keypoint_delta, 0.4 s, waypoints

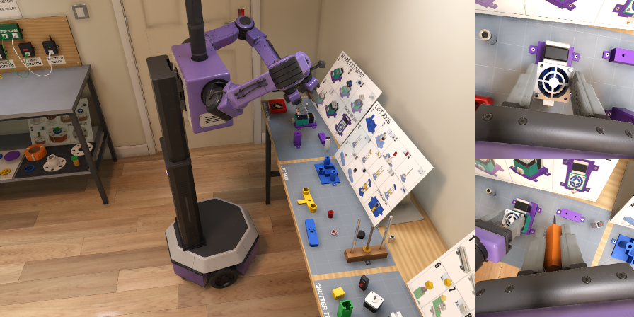R 288 885 1456, 38 89 25, 56 0 -83, 20. L 269 1031 1591, 49 87 5, 9 0 -100, 49. Base. Camera 1119, -3 64 77, 100 5 0

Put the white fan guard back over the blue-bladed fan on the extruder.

R500500500511500483489500517 L500507499500499512501499492 B500500500
